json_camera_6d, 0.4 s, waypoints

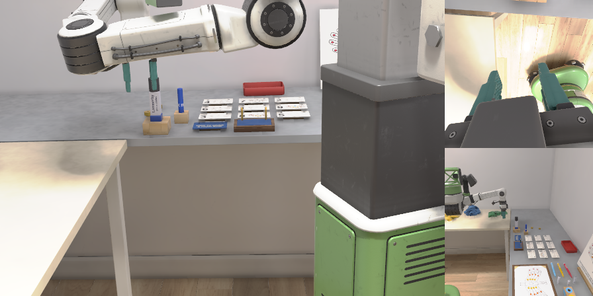R -208 -160 1555, 4 95 32, 98 -10 18, 55. Base. Camera 509, -4 -94 -33
{"arm": {"position": [-0.208, -0.160, 1.555], "rotation": [-0.204, -0.307, 0.930, 0.978, -0.100, 0.182], "gripper": 0.055}, "base": [0.000, 0.000, 0.000]}

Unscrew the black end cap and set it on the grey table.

{"arm": {"position": [-0.184, -0.215, 1.657], "rotation": [-0.168, -0.316, 0.934, 0.985, -0.087, 0.147], "gripper": 0.055}, "base": [0.000, 0.000, 0.000]}
